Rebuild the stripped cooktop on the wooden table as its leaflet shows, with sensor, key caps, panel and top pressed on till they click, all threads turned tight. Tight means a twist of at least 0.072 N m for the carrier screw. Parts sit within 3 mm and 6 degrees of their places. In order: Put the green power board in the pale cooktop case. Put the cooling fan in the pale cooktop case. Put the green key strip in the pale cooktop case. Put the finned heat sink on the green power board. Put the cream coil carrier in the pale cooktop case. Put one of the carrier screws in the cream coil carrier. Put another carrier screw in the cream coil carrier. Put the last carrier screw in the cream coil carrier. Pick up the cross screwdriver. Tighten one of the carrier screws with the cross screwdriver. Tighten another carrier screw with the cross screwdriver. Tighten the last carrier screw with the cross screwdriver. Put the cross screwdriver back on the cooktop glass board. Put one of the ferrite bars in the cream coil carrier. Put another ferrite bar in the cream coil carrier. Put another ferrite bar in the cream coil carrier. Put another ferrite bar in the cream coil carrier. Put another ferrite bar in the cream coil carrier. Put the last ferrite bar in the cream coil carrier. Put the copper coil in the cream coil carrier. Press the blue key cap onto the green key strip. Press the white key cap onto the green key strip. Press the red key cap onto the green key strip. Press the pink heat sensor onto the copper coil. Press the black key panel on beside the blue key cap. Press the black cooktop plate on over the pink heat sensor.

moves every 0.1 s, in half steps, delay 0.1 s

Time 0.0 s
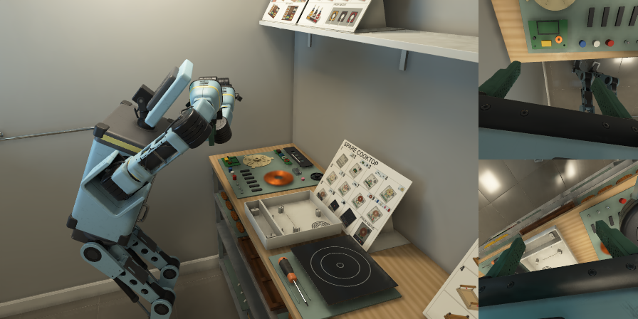C524 R468630589500600500500500600110e460592513 L475654695501600501500501400110e473634626

hold
B504498498
B514494492
B527489485
B539483479
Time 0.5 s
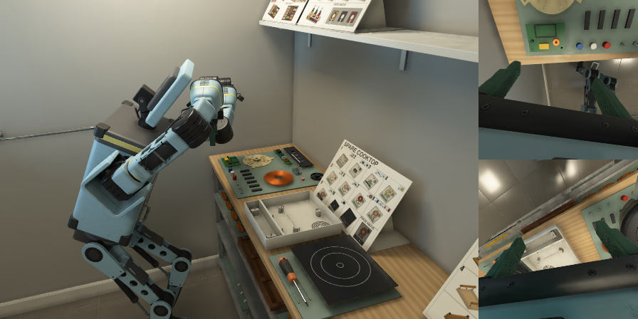C524 R470630586501600500502500600110e461592511 L479654692501600501499501400110e475634624

B548479474
B553477471
B553476471
B550478473
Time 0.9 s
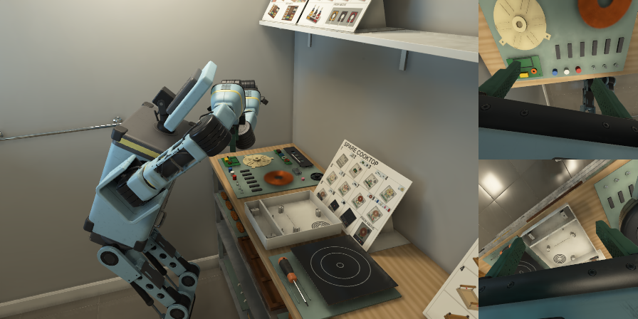C524 R493630569500600500510500600110e475592496 L510654673501600501491501400110e498634607

B542481477
B532486482
B520491489
hold
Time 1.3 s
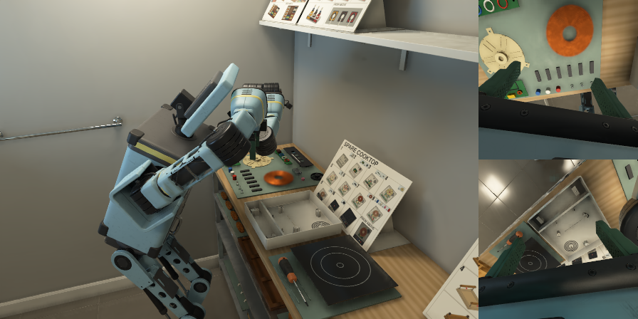C524 R510631552500600500516500599110e488592480 L534655656500600501484501401110e518634589

hold
hold
hold
hold
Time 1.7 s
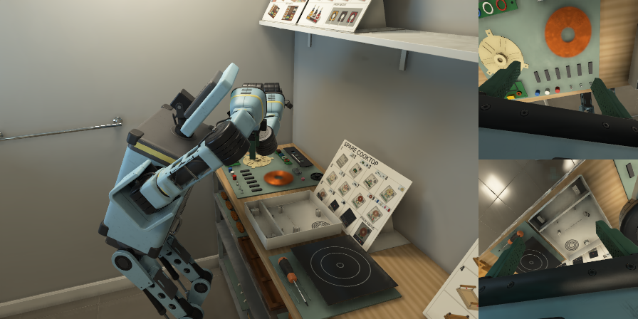C524 R509630553500600500516500599110e489592479 L533654656501600501484501401110e520634588

hold
hold
hold
hold
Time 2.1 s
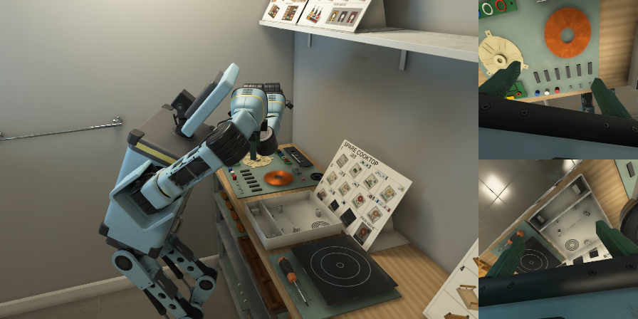C524 R509630553500600500516500599110e489592479 L534654656501600501484501401110e520634588

L499500508504500502500
L490498527515502507500
L480494552525504514500e505510510
L472486576536506523500e507510516
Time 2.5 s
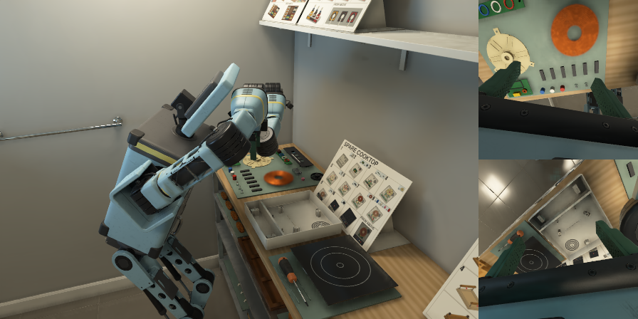C524 R509630552500600500516500599110e489592479 L532654660497600508483508402110e521635588

L463474593546508531500e507516516
L457458601553512538500e507522516
L455436604556514546500e510526521
L459418597556516552500e510530523
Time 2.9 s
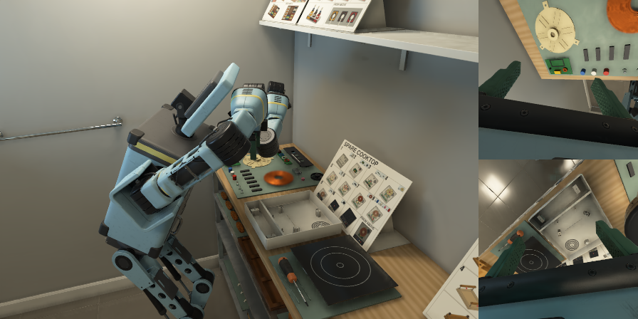C524 R509630552500600500516500599110e489592479 L524646681475587543470535411110e522638592

L466406587554516554500e508528522
L475402570550516552500e505526520
L484406551542514549500e503524516
L493420535531510542500e503520514
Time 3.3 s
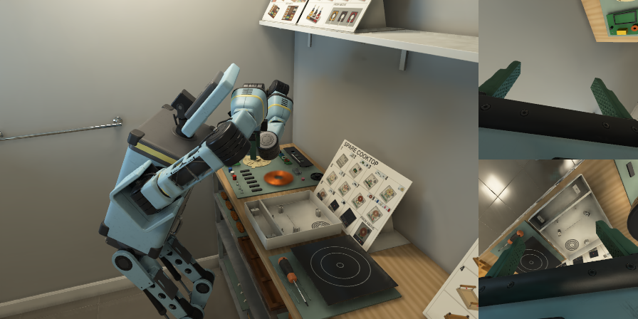C524 R509630552500600500516500599110e489592479 L517626698455550574444549433110e524644597

L500442522522506530500e503516512
L503468512513504517500e500512506
L502486504507502508500e500504500
Le500502498
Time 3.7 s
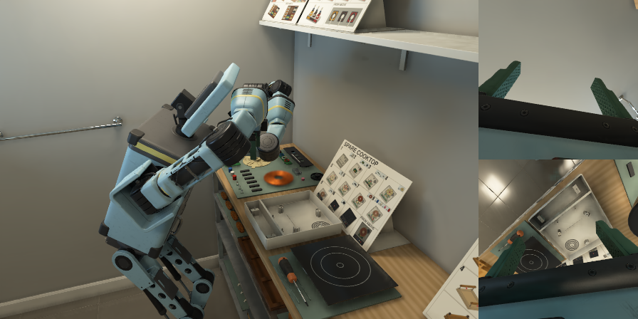C524 R509630553500600500516500599110e489592479 L517615702450530581433546442110e525646599

L500502500
hold
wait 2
L500500500
L500496504
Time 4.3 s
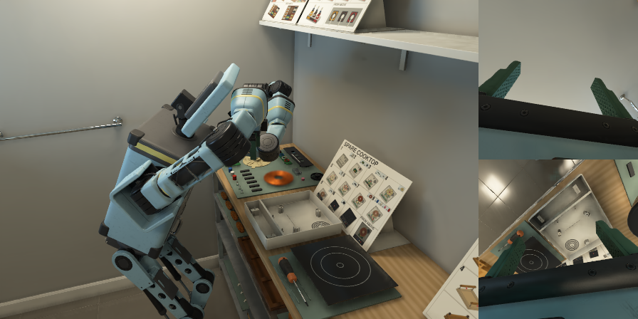C524 R509630552500600500516500599110e489592479 L517615702450529582432546442110e525647599

L501490510502502500500e503502512
L501484516504504500500e503506518
L502478524506506500500e506504526
L502470530508508501500e506506530
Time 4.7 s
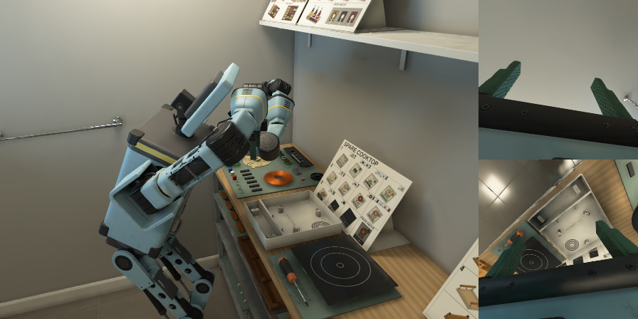C524 R509630552500600500516500599110e489592479 L517613705452528583431547445110e525647602

L502462534510508503500e507508538
L503452536512508503500e508506548
L503444540514510505500e506510554
L503434542519512509500e504510558
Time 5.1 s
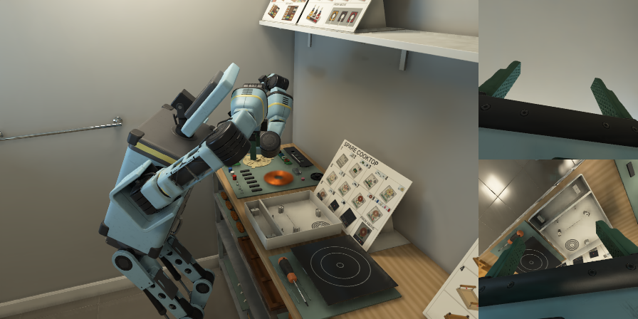C524 R509630552500600500516500599110e489592479 L518603712456519588427550453110e527648610

L501426540521512512500e503508562
L503418540523512516500e501508570
L507412536526514520500e497508574
L508406529528512524500e492508579
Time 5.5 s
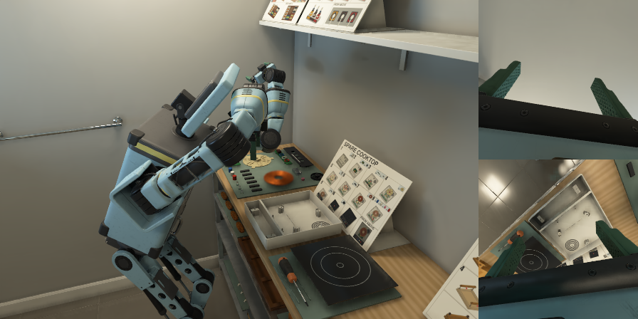C524 R509630552500600500516500599110e489592479 L519586721464500593418548468110e527649625

L512400523530510528500e486506583
L515398517532510532500e480508588
L523402510533508536500e476508586
L528404502535506542500e470504588
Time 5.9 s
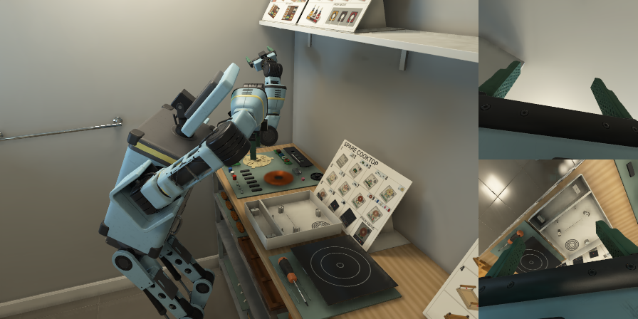C524 R509630552500600500516500599110e489592479 L521565725474472592407533484110e525650643

L536408495535504546500e464504587
L543416491538502547500e458502585
L553424486542500549500e452504584
L563432477550500550500e444506584
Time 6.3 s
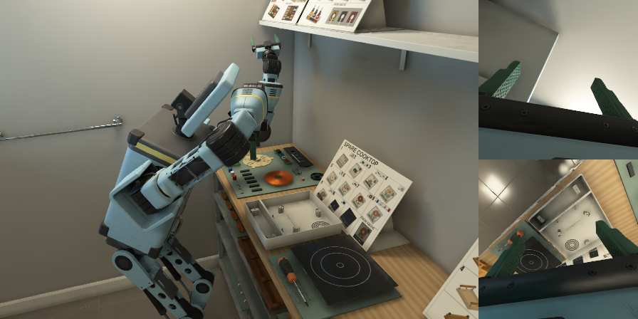C524 R509630552500600500516500599110e489592479 L530545724490441580401503490110e517651662

L568446467558502548500
L565458459559506544500
L580466444561514542500
L595474427559516536500e461488539
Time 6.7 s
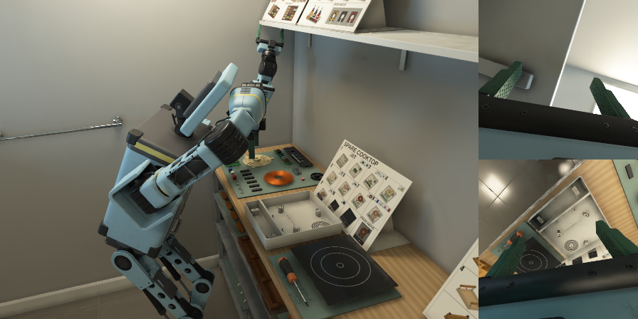C524 R508630554501600500516500599110e489592479 L539537721516416552405472484107e503653680

L515500485500500500500 B500500500
R508502493 L508500493500498500500 B500500501
hold
hold
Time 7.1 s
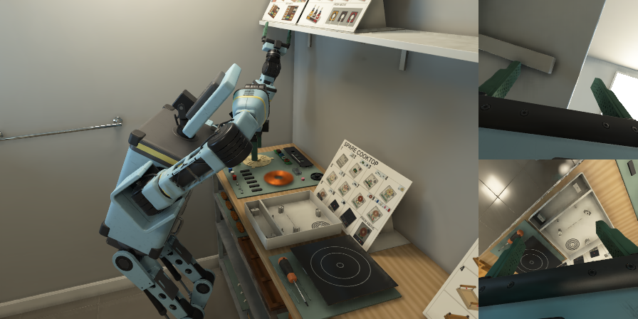C524 R510630552500600500516500599110e489592479 L546536716522415548407467484110e501652682

hold
L503516486
L493532480
L485540483
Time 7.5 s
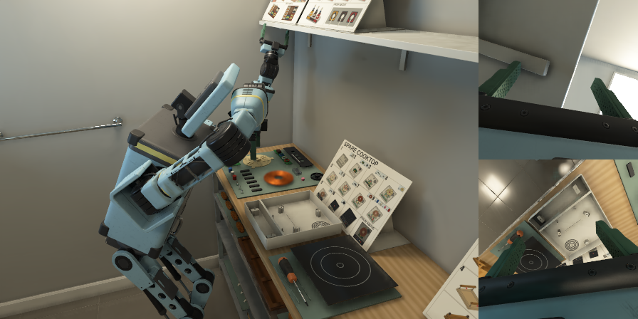C524 R509630552500600500516500599110e489592479 L544539715521415548407468485110e500654683

L483540483
L489538481
L493532480
L495518488
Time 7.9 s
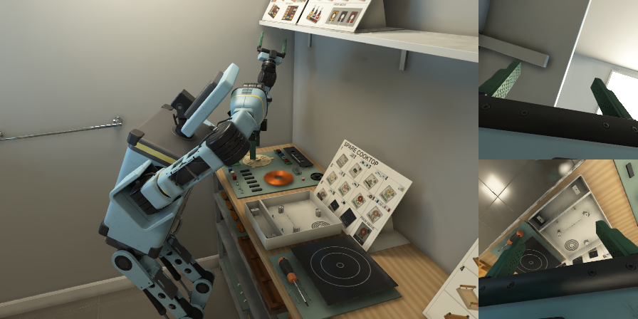C524 R509630553500600500516500599110e489592479 L541547712521415548407468485110e496663684

L496504498
hold
hold
hold
Le477488522
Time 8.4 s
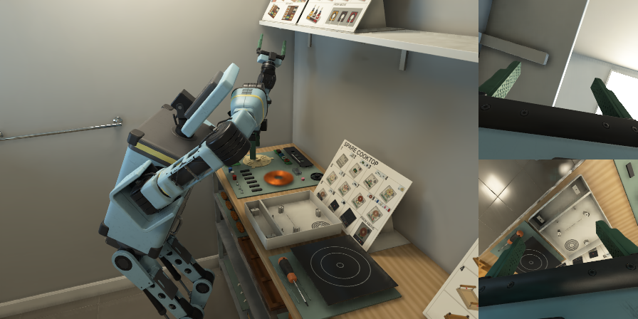C524 R509630553500600500516500599110e489592479 L540549711521415548406468484110e495665684

Le457476541
Le451470544
L500500500e451464542
L502498498e449456540
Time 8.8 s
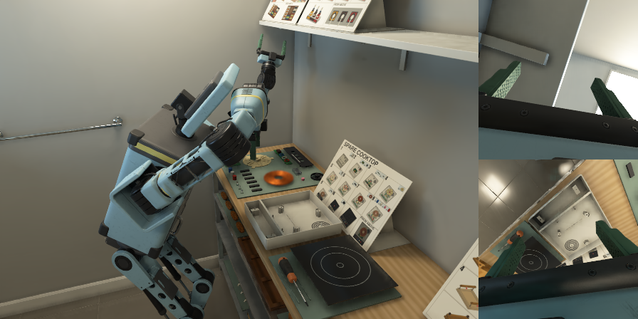C524 R509630553500600500516500599110e489592479 L540549711521415548406468484110e488661691

Le452456533
Le452454530
L502500498e456452525
Le463458519
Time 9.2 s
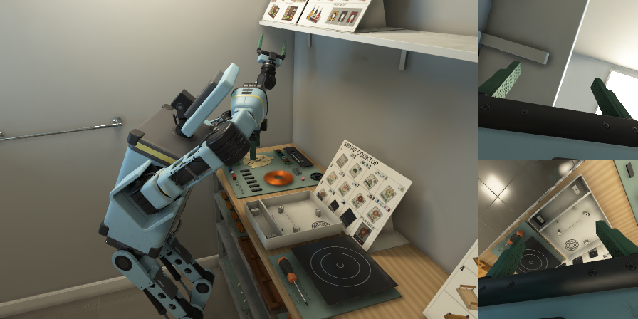C524 R509630553500600500516500599110e489592479 L540549711521415548406468484110e477651698

Le469462514
Le473468512
hold
Le486484507
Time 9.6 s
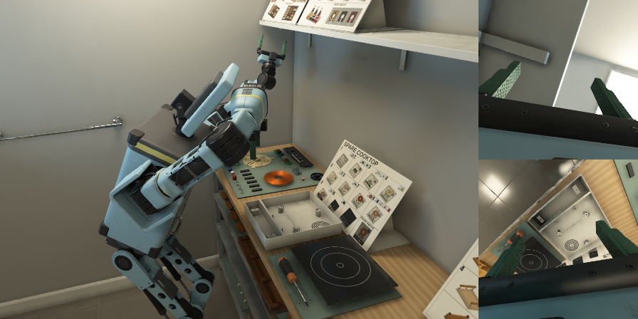C524 R509630553500600500516500599110e489592479 L541549711521415548407468484110e470642701

hold
Re498498500 L498498500502500500500e488486503
Le492490503
hold
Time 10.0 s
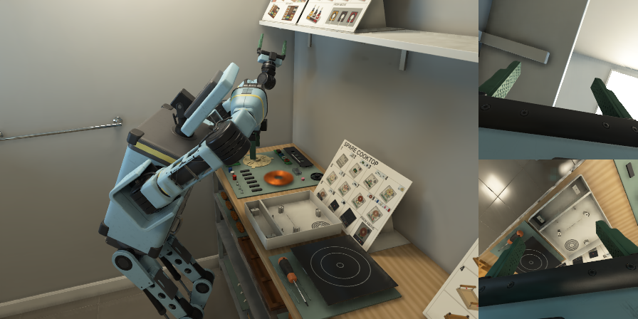C524 R509630553500600500516500599110e489591479 L541549710521415548407468484110e468639702

Re498498500 Le496492500
hold
hold
hold
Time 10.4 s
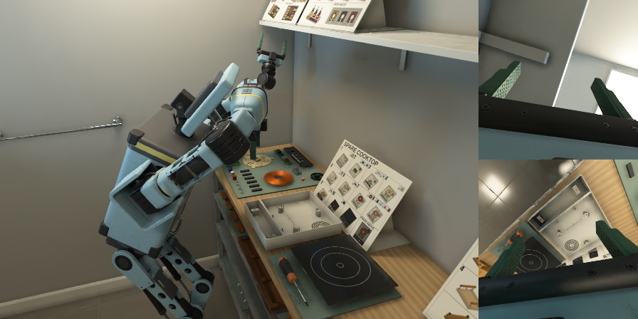C524 R509630553500600500516500599110e489591479 L540548711521415548406468484110e467638702

Le498498500
hold
Le500498500
Re502510500 Le496494500
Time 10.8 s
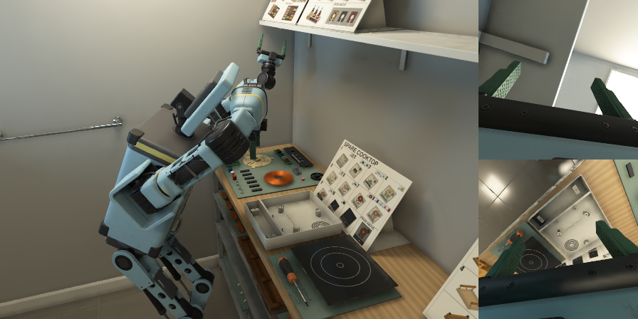C524 R509630553500600500516500599110e489591479 L540548711521415548407468484110e467637702

hold
hold
hold
hold
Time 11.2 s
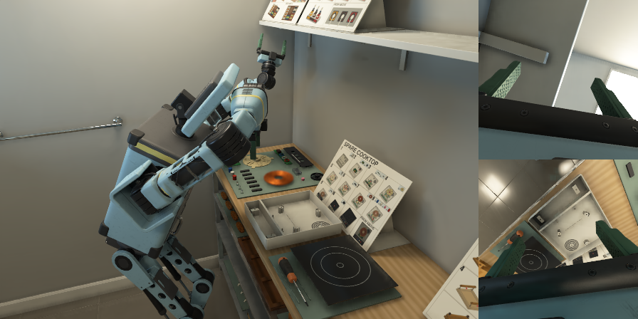C524 R509630553500600500516500599110e489592479 L540548711521415548407468484110e466637703

hold
R494514476500512500460 L506504500505500510460
R488530451500526500460 L512508497512502521460
R485542429500538500460 L513512491522502530460
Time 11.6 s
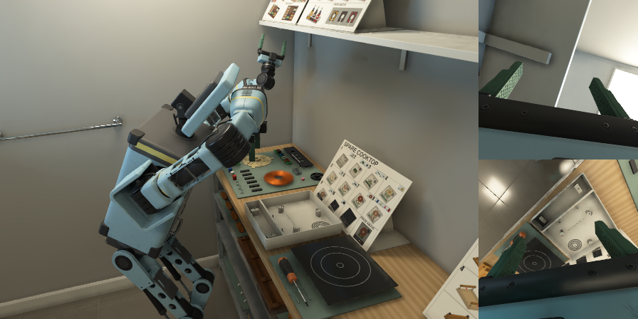C524 R508632549500600500523500597100e489592477 L542549711526415546408464483097e465637703

R484548417500546502460e472514418 L513518487529504536460
R482552413500548502465e464516412 L509526483533506540460
R482552413500548500500e460520415 L500530478535508540467
R482552413500548500500e456526417 L494536472535510540500
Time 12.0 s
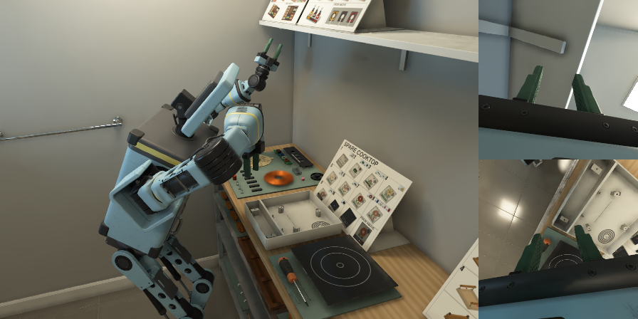C524 R505643531500600500554500584044e483596459 L544554708550417526420444476040e452637705

R482552411500548500500e450530419 L490542467533510540500
R482552411500548500500e446532424 L483548465533510542500
R482550411500550502500e445536428 L478554468533508542500
R482550415500548502500e443540434 L472562474529506544500
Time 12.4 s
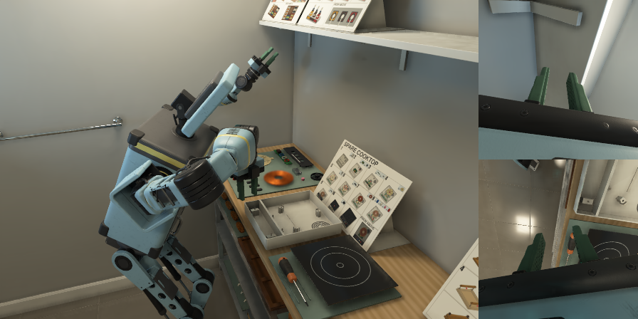C524 R501655511501600500581499558044e472602441 L540564701574433502438430465028e434637705

R482554413500548500500e437546438 L469572480527504546500
R482552413498548500500e434546443 L463580483529504544500
R482550413498548500500e430550447 L459588487529504544500
R484550417500546500500e428554453 L457594489529504542500
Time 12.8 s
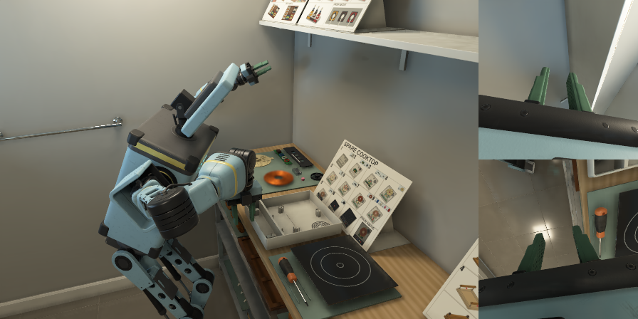C524 R498667491501600500597499524044e458612427 L533581696592463487462422450028e417639701

R484550419500546500500e429554461 L455596487531506540500
R487542431500538500500e438544472 L453596485533512536500
R490532449500528502500 L451596481534516534500
R496516472498516500500 L450594479538520529500
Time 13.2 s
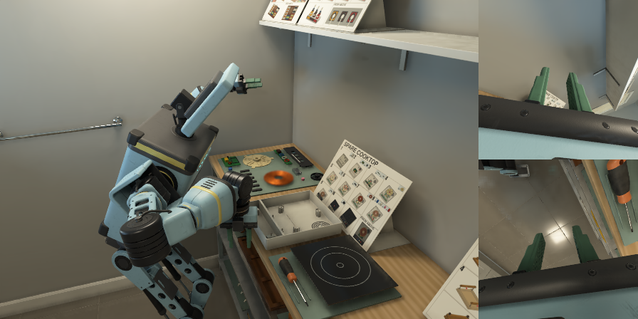C524 R494677475500600501600500492044e442624418 L522602693597494476479428434028e407647697

R499504490498506500500 L452592475540526525500
R500500500 L456586473539530519500
L458580473541530515500
L458578473541532513500
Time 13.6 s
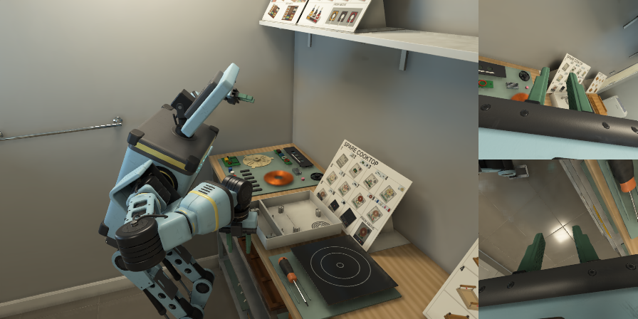C524 R494678472500600500599500487044e439626417 L511622688590519460475447419028e402656693

L458574477541534511500
L463570481541534509500
L463570487539532507500
L463572491539534509500
